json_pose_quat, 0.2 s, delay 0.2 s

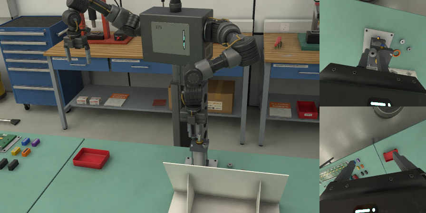R 453 -358 429, 0 0 -100, 0 100 0, 110. L 523 273 171, 0 0 -100, -14 99 0, 23. Camera 1760 751 1018, -79 -41 -47, -43 90 -6
{"right": {"position": [0.453, -0.358, 0.429], "rotation": [0.000, 0.000, -1.000, 0.000], "gripper": 0.110}, "left": {"position": [0.523, 0.273, 0.171], "rotation": [0.001, 0.071, -0.997, -0.002], "gripper": 0.023}}

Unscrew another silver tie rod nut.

{"right": {"position": [0.453, -0.358, 0.428]}, "left": {"rotation": [-0.001, 0.520, -0.854, -0.003], "gripper": 0.000}}
